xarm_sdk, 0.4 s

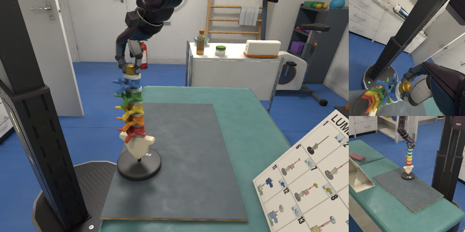R 56 -419 336, -1 0 -100, -9 100 0, 19, tips 8 24 103, 22 52 105, 7 58 105, -9 36 47, -18 35 43. Base. Camera -249 -854 525, 62 58 -53, 69 -72 2
arm.set_servo_cartesian([56.0, -419.4, 336.2, 179.8, -0.3, -175.1])
arm.set_gripper_position(197)
arm.move_thumb(8.1, 24.1, 103.4)
arm.move_index(21.7, 52.4, 104.5)
arm.move_middle(6.5, 58.3, 105.2)
arm.move_ring(-8.9, 36.0, 47.3)
arm.move_little(-18.3, 35.0, 43.2)
base.move(0.0, 0.0, 0.0)

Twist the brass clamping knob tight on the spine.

arm.set_servo_cartesian([58.3, -420.2, 334.9, 180.2, -0.1, -188.6])
arm.set_gripper_position(39)
arm.move_thumb(22.1, 56.9, 87.4)
arm.move_index(18.1, 38.8, 99.2)
arm.move_middle(4.4, 38.5, 97.0)
arm.move_ring(-9.1, 36.3, 47.2)
arm.move_little(-17.9, 34.7, 43.6)
base.move(0.1, 0.0, 0.0)
